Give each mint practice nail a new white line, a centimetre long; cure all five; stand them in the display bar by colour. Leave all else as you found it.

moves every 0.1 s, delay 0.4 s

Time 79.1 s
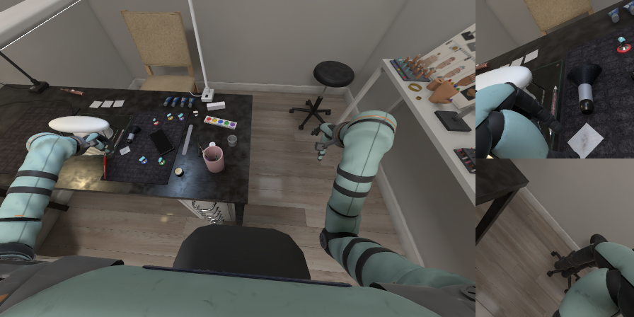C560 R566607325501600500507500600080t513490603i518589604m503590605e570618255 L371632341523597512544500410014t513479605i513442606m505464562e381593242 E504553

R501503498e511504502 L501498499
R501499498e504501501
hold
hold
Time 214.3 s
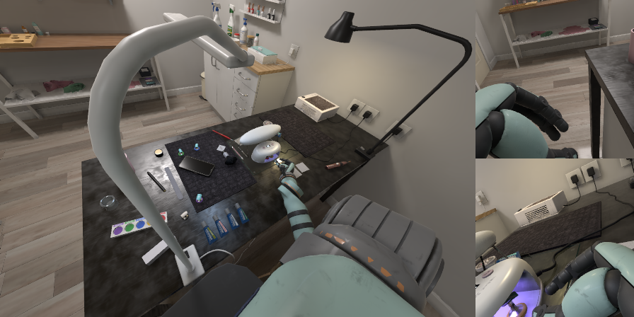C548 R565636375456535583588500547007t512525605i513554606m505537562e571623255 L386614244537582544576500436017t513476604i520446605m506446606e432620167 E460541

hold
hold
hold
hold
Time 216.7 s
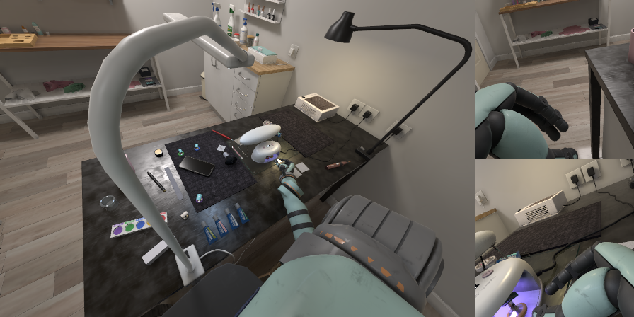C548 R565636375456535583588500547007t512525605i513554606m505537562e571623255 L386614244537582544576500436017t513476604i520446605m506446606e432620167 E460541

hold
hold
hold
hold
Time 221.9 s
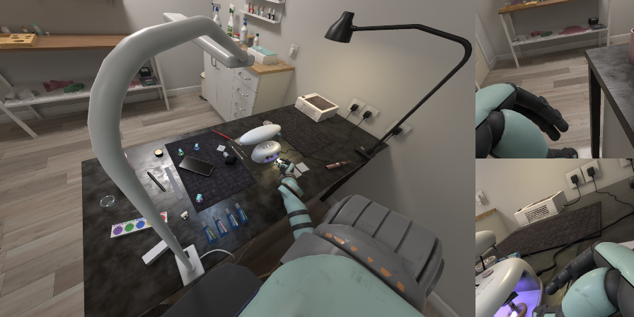C548 R565636375456535583588500547007t512525605i513554606m505537562e571623255 L386614244537582544576500436017t513476604i520446605m506446606e432620167 E460541

hold
hold
hold
hold
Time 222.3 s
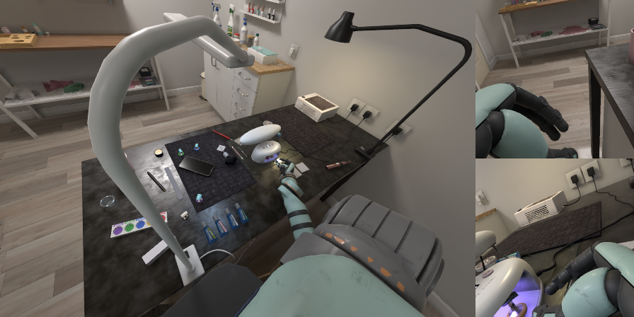C548 R565636375456535583588500547007t512525605i513554606m505537562e571623255 L386614244537582544576500436017t513476604i520446605m506446606e432620167 E460541

hold
hold
hold
hold
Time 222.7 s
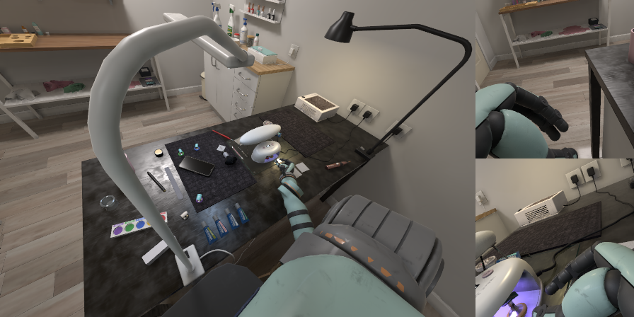C548 R565636375456535583588500547007t512525605i513554606m505537562e571623255 L386614244537582544576500436017t513476604i520446605m506446606e432620167 E460541

hold
hold
hold
hold
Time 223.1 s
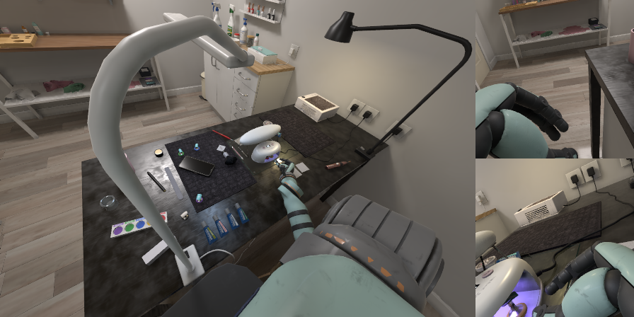C548 R565636375456535583588500547007t512525605i513554606m505537562e571623255 L386614244537582544576500436017t513476604i520446605m506446606e432620167 E460541

hold
hold
hold
hold
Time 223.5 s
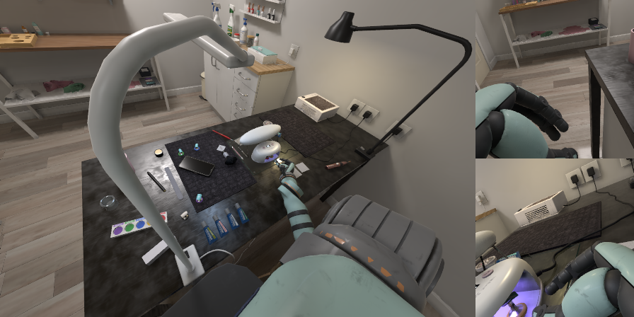C548 R565636375456535583588500547007t512525605i513554606m505537562e571623255 L386614244537582544576500436017t513476604i520446605m506446606e432620167 E460541

hold
hold
hold
hold
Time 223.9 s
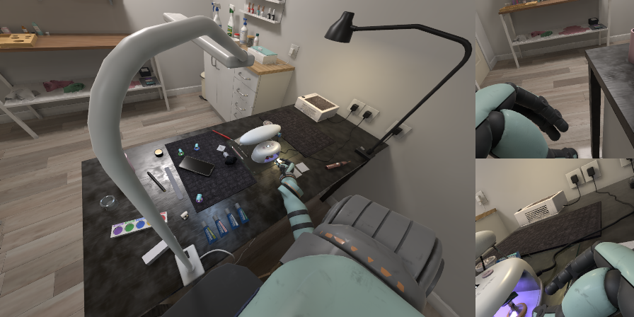C548 R565636375456535583588500547007t512525605i513554606m505537562e571623255 L386614244537582544576500436017t513476604i520446605m506446606e432620167 E460541

hold
hold
hold
hold
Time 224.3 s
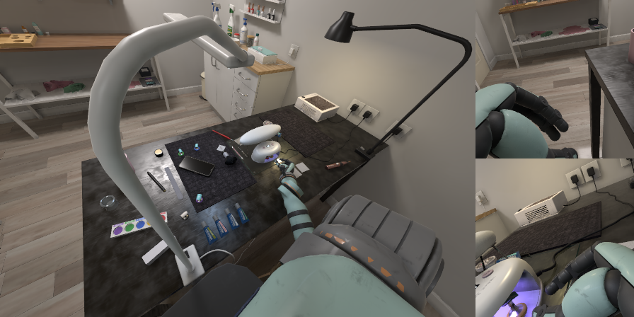C548 R565636375456535583588500547007t512525605i513554606m505537562e571623255 L386614244537582544576500436017t513476604i520446605m506446606e432620167 E460541

hold
hold
hold
hold
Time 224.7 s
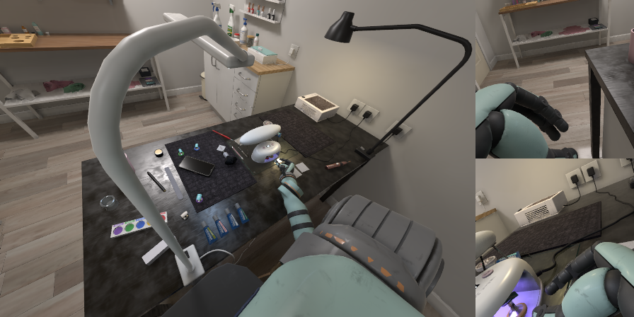C548 R565636375456535583588500547007t512525605i513554606m505537562e571623255 L386614244537582544576500436017t513476604i520446605m506446606e432620167 E460541

hold
hold
hold
hold
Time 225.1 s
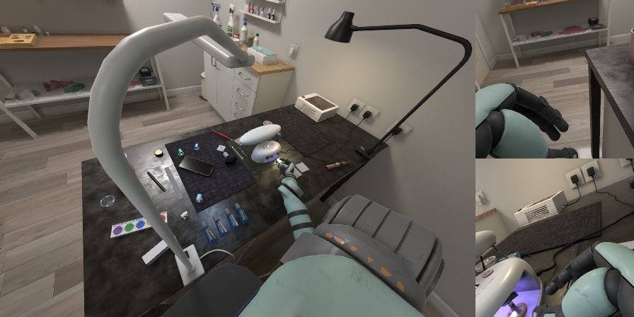C548 R565636375456535583588500547007t512525605i513554606m505537562e571623255 L386614244537582544576500436017t513476604i520446605m506446606e432620167 E460541

hold
hold
hold
hold
